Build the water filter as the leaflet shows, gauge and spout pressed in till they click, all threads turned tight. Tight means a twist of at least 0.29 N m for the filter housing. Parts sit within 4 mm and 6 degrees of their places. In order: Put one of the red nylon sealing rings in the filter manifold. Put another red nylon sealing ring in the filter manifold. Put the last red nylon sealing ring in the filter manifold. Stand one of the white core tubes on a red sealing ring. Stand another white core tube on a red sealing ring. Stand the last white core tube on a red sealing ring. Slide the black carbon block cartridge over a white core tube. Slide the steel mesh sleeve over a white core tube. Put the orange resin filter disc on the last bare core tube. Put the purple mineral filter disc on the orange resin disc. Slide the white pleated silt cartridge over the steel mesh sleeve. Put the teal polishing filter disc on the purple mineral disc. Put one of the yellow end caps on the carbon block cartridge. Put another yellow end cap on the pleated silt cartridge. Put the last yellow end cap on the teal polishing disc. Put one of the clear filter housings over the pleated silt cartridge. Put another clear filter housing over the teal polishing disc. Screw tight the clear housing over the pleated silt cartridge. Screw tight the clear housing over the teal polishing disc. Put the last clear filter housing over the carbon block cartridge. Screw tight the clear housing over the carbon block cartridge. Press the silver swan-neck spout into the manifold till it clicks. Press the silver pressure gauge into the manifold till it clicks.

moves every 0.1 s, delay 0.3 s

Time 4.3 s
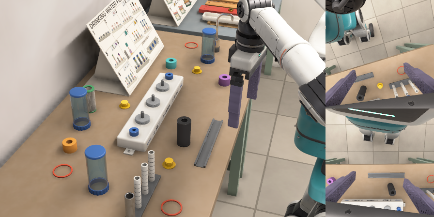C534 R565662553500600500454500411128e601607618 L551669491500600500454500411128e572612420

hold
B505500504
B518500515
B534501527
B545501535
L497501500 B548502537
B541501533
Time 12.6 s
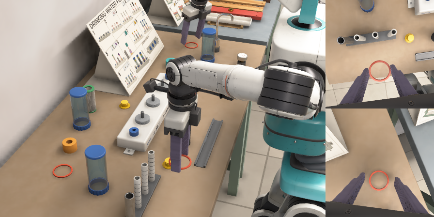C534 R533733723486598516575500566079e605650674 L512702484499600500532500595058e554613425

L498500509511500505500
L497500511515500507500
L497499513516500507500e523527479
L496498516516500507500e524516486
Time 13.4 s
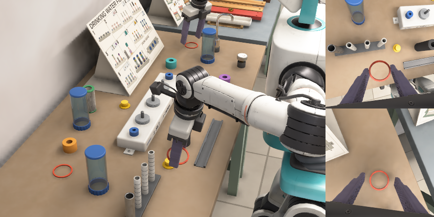C534 R533733723486598516575500566079e605650674 L511702490489596527533478592058e565626414

L497501518501502501500e479525496
Re499497500 L497501516498502499500e470533498
L497501516497502499500e465546499
L497501515497501500500e462563504
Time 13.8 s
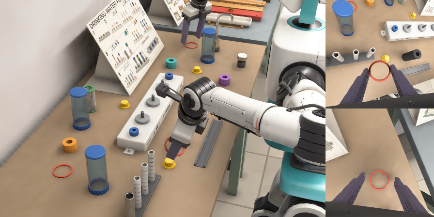C534 R533733723486598516575500566079e605650674 L509701499481588544536465586058e568630412

L497501514497500500500e459578514
L496501518497500499500e452581531
L494501526496502499500e446565546
L494501533494503500500
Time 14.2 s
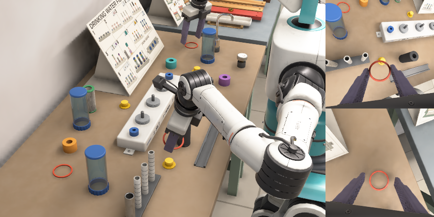C534 R533733723486598516575500566079e604649674 L508702506483590541538468587058e553650412

L494501538494503500500e451518554
L493501545493503499500e453500555
L492501550493504498500e457485555
L491501552493504498500e463475554
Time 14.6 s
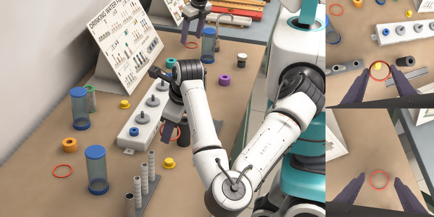C534 R533733723487598516575500566079e604649674 L506702517485592536539472588058e532678430

L491501553493504498500e470471552
L491501553493504498500e476466554
L491501553494504498500e483467555
L491501552494504498500
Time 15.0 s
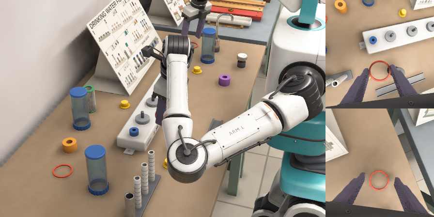C534 R533733723486598516575500566079e604649674 L502703538490596525544482588058e513673455

L491501553494504498500
L491501553494504498500
L491504552494504498500
L492510548494504497500
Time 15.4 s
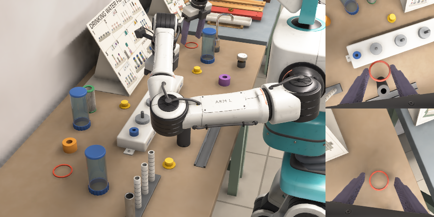C534 R533733723486598516575500566079e604649674 L498703561494599513548491587058e505660481

L493520541496504497500
L495536528499502499500
L497546515501501500500
L499541506
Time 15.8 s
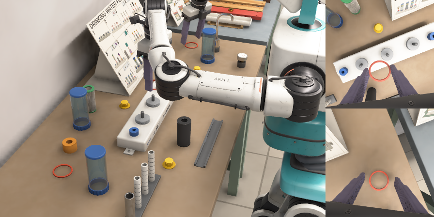C534 R533733723486598516575500566079e604649674 L495705583499600501553500585058e509655510

L500529502
L500515501
hold
hold
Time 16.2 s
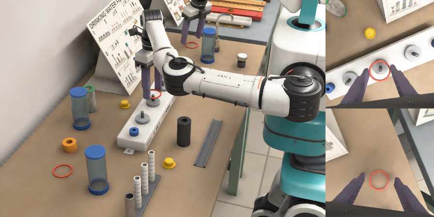C534 R533733723486598516575500566079e604649674 L493721591500600499555501583058e513661519

L501501500
L501502500
L500505500
L500508500
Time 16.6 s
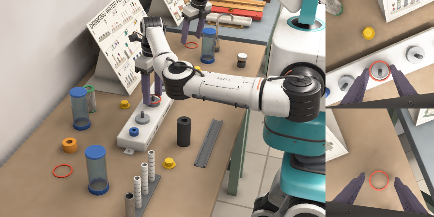C534 R533733723486598516575500566079e604649674 L493725591500600500555500583058e513663519

L500509500
L500508500
L500505500
L500502500
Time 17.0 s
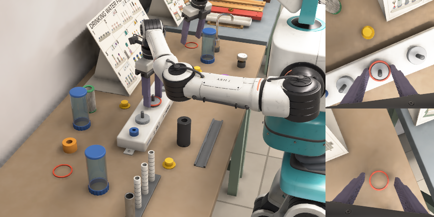C534 R533733723486598516575500566079e604649674 L493728591500600500555500583058e513664519

hold
hold
R500507500
R500514500
R500513500
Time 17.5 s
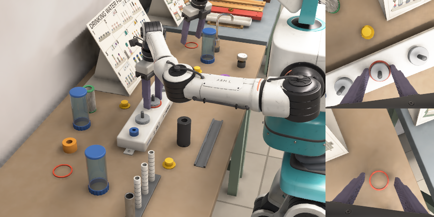C534 R533733723486598516575500566079e604649674 L493729591500600500555500583058e513665519

R500508500
hold
hold
hold
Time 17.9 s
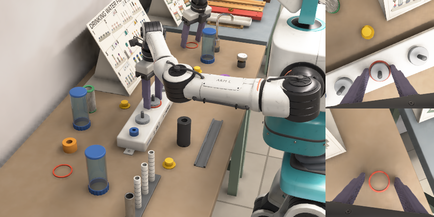C534 R533738723487598516575500566079e603651674 L493729591500600500555500583058e513665519

R500500500500500500474 L500501500500500500512
hold
hold
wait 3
R499491499 L500492500
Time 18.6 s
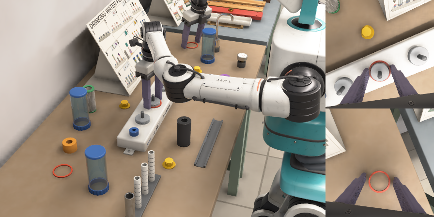C534 R533738723486598516575500566062e603651674 L493729591500600500555500583059e513665519

R499475497 L499477499
R497468488500497500500 L493465493
R493473476500493500500 L485463482500499500500
R488482464500489500500 L476473473500496501503
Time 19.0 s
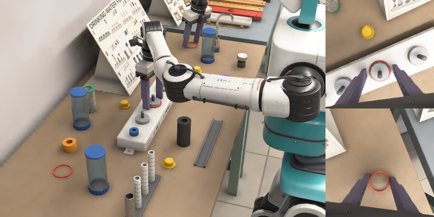C534 R533737723486598516575500566057e604651674 L494728591500600500555500583070e513665519

R485488454499487500500e506490500 L469489466500492503500
R484491448499485500500e503489499 L466500462500490504500
R484492446499485500500e499493499 L465505460501491504500
R484492447499485499500e495495498 L464507460501492503500
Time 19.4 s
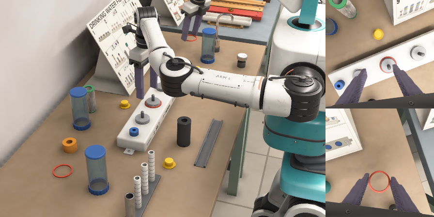C534 R530725713484598515568500573057e609646674 L487714584499600500553500585070e510657513

R484492447499485499500e490493497 L464507460500492503500
R484492447499485500500 L464507460500492503503
R484492447500485500500 L465507460501492503500
R484492446500485500500 L465506460501492503500
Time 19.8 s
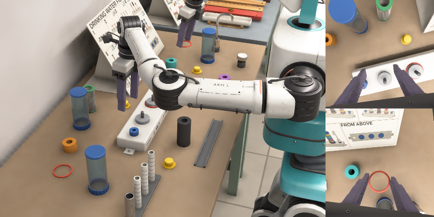C534 R523721690482598511550500587057e608642674 L472715567493600501541502591073e506658498

R484492446499485500500 L464506460501492504500
R484492447499485500500e478490491 L464506460501492504500
R484492447499485500500 L464507461501492503500
R484491447499485500500 L465507461501492503503
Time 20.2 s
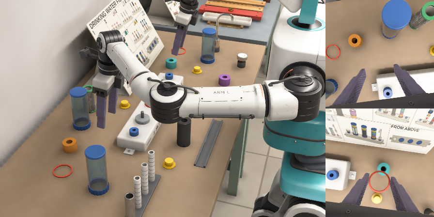C534 R515718666480598507529499596057e602639672 L456718550489599501529502596076e505659487

R485492447499485500500 L465507460501492504500
R485492449500485500500 L465509462502492504504
R485493451500484500500e473492482 L468514465502493504500
R487503458499487500500 L476520473501495503500
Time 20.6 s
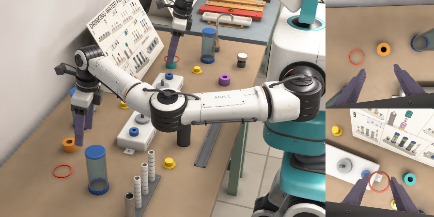C534 R508714643479598501506500600057e592635667 L440721532484599501517502599076e505660480

R490518467499492501500 L486526485
R494528479499496501500 L495523496
R497530492500498500500 L499511500
R500521498 L500502500
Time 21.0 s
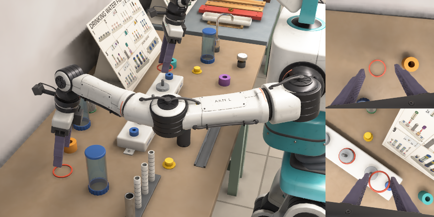C534 R502712621480598497484500599057e580633660 L427727517480598502507500600080e505662478

R500509500
R500502500
hold
hold
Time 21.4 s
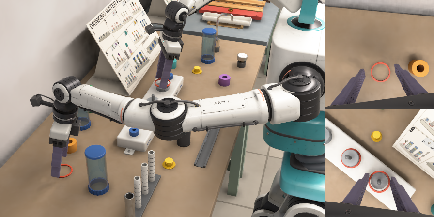C534 R500724616480598496480500598057e575638658 L425733516479598501507500600080e505665479

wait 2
R500501501
R500504501
R501508500
R500509500
R500509500
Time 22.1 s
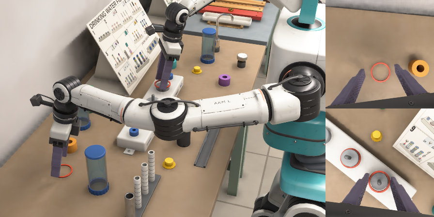C534 R500724616480598496480500598057e575638658 L425733516479598501507500600080e505665479

hold
R500502500
hold
hold
